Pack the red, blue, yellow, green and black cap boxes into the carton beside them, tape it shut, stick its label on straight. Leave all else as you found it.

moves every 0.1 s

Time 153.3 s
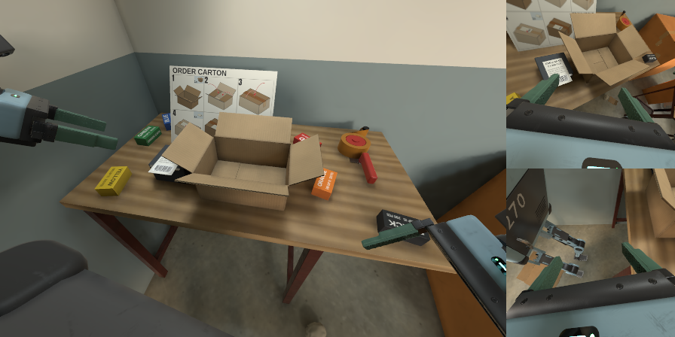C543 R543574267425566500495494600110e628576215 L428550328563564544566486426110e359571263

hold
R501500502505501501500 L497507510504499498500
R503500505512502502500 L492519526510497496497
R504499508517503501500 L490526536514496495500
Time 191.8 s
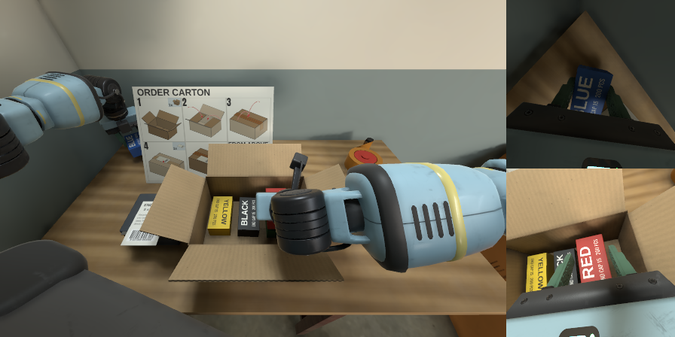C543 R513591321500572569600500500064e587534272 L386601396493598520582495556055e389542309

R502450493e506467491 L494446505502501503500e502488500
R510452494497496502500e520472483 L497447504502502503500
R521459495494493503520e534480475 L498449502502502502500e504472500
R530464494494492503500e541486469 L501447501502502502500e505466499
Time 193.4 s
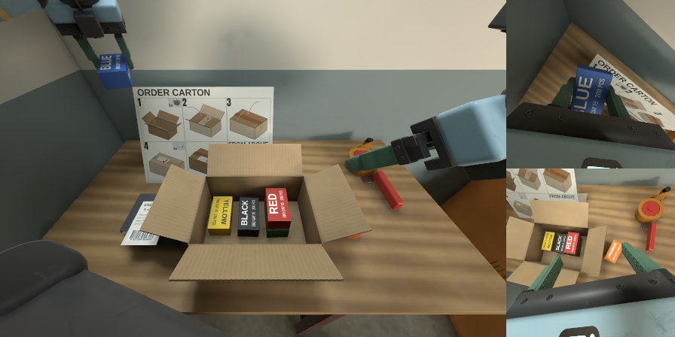C543 R546544303479579558594500535110e623516233 L415534375487595528592501539054e386513299

R500500500 L542502469499505500500e498495496
L542506469499504500500e500497498
L542510469498504500500e502498500
L541513469498505500500
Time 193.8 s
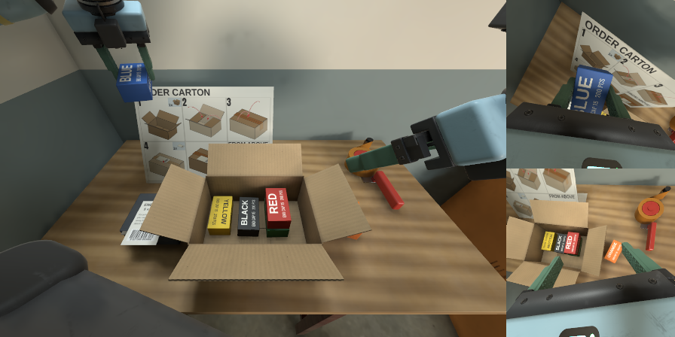C543 R546544303479579557594500535110e623516233 L433535361488595528594502533054e386511298

L541515469498505499500
L540517470498505499500
L540520470498505499500
L539522471497505499500e512497507
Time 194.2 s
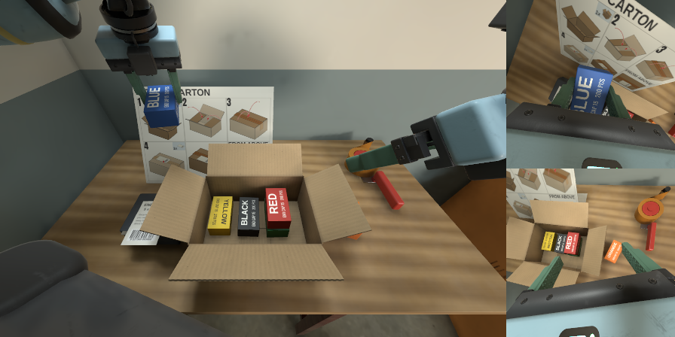C543 R546544303479579558594500535110e623516233 L452544346491596526597502525054e389511301

L538523472497505499500e515496508
L537525472498505499500e516498509
L536527472498505499500
L535529473498506499500
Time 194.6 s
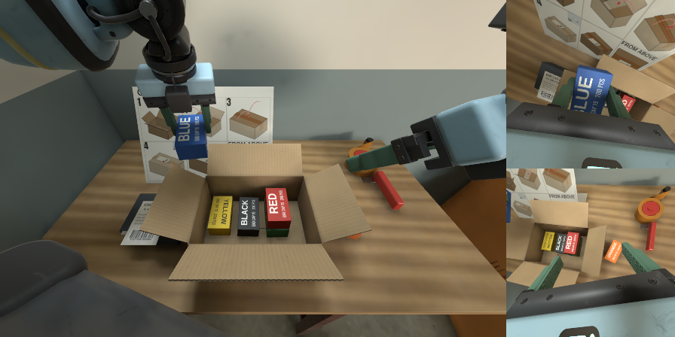C543 R546544303479579558594500535110e623516233 L466554335493597524598502519054e396510304

L534530474498506499500
L533532475497506499500
L532534475497507499500e523505513
L528537478496509498500e521509512
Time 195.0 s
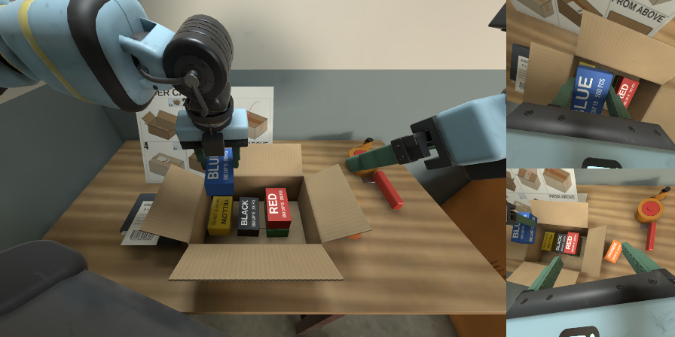C543 R546544303479579558594500535110e623516233 L480568324496598521600502509054e406512310

L524537482496509498500e517511511
L514524489497506499500e511511508
L505507496499502499500e503503502
Le499501500
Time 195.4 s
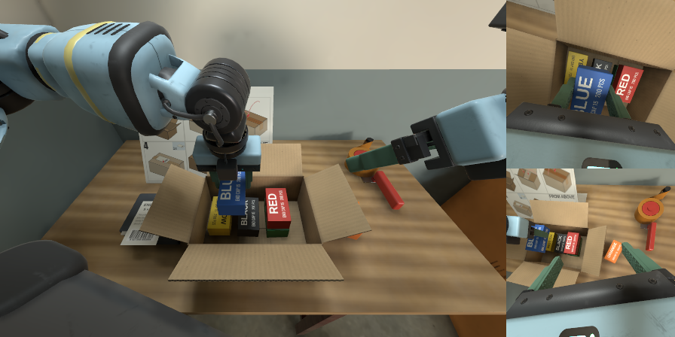C543 R546544303479579558594500535110e623516233 L487578318500598517600500500054e411516313

L499499500
hold
hold
hold
L499517506
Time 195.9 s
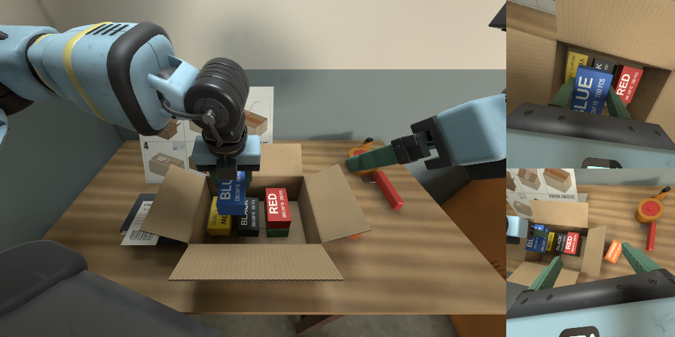C543 R546544303479579558594500535110e623516233 L487578319500598517600500500054e411516313

L498535511
L498541512500501500500
L498537510e502516505
L499530506
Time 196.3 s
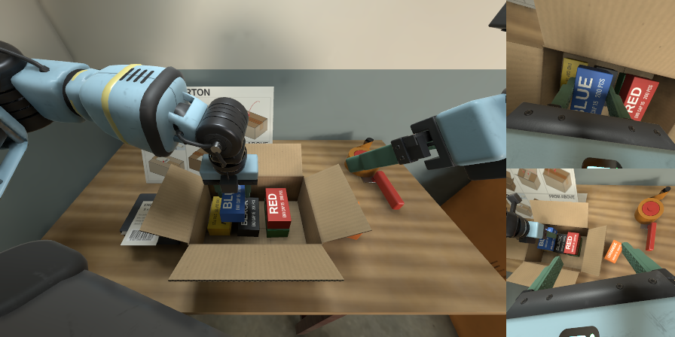C543 R546544303479579558594500535110e623516233 L486594323500599517600500500054e411524316

L500523502500500500510
L500513500
L500504500
hold
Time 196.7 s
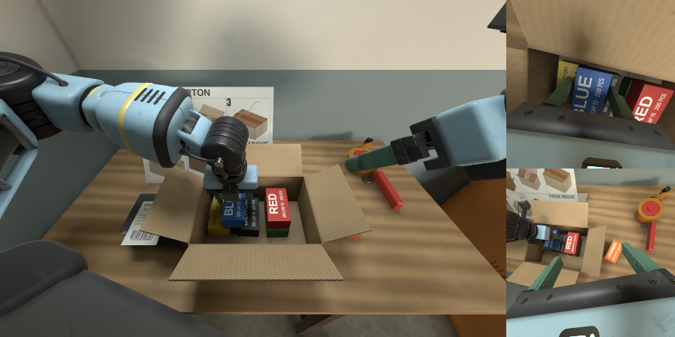C543 R546544303479579558594500535110e623516233 L486601324500599517600500500064e412527317

hold
hold
R500498500 L500497500
R500492500501500500500e500503505 L500491500501500500500e496506500
R500483499e500503508 L500484501e494508500
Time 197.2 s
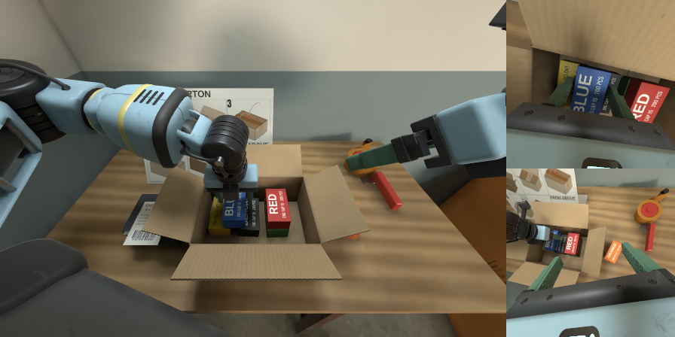C543 R546543303479578558594500535110e623520235 L487600325500598518600500500064e411531318

R499477500e498496507 L500478501e495501498
R500474500e496492507 L500474500500500500500e496497497
R500470499501500499500e496489505 L500470500501500499500e497493496
R500475499e496488503 L500475500e498491496
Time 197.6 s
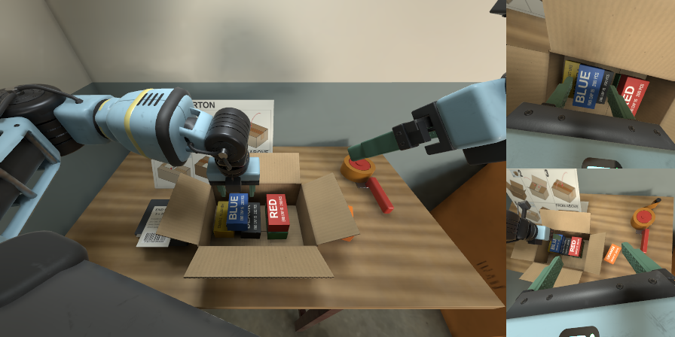C543 R547541306479578559594499535110e623525240 L488598328501598519600499500064e411538320

R500483499e497490501 L500483500e500491496
R500483500e497488499 L500483500e500489495
R499481500e496486498 L500480500e500487494
R499481499e496486497 L500481500e500487493
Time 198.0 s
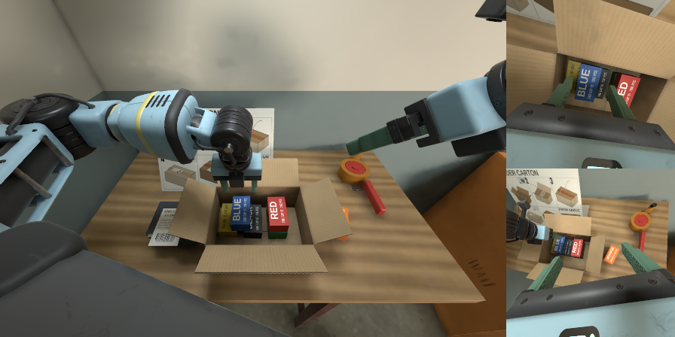C543 R549543311479578559594499535110e623530246 L489599333501598519600499500064e412544323

R500480499e496486496 L500480500501500500500e501487492
R501482500e495487495 L500482499e501488491
R500484501e494489495 L500485499499500500500e501490490
R500489502e494491494 L500489500e501492488
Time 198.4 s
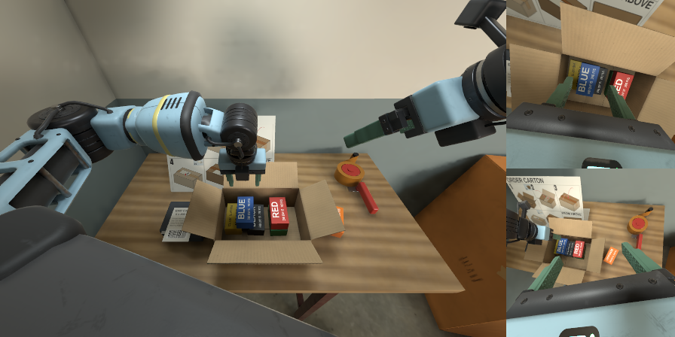C543 R551545320479578559594499535110e624535252 L492602341501598519600499500064e415550327

R501498503498500501500e494498495 L499497500499500501500e502499489
R501504503e496505499 L499504499499500501500e502507494
Re499506502 L500505499
hold
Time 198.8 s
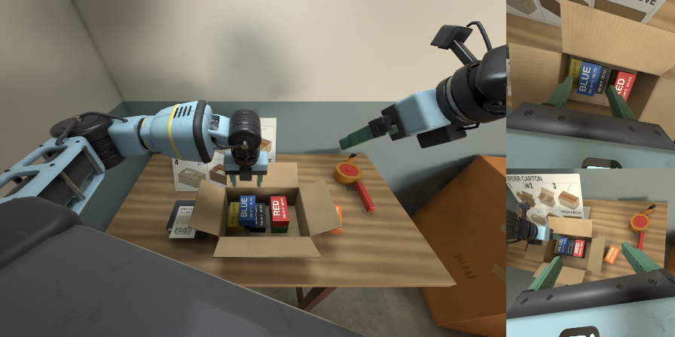C543 R553550324478579557594501535110e623540254 L493607345500599517600500499064e417555328

hold
hold
R500499499 B499499502
B497496509
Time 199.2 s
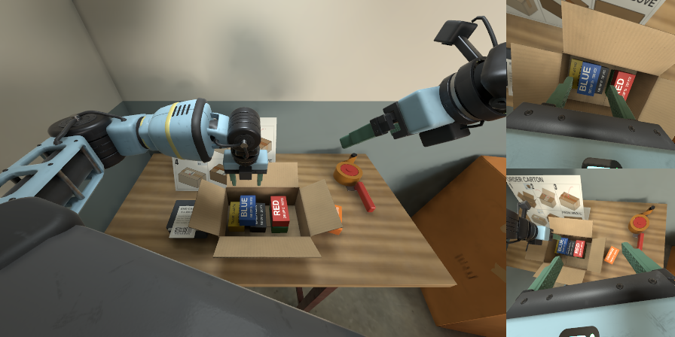C543 R553549324478579558594500535110e624539254 L493606345500598518600500499064e417554328

B494490522
L501498499500500500500 B490483535
B486478547
B484473556
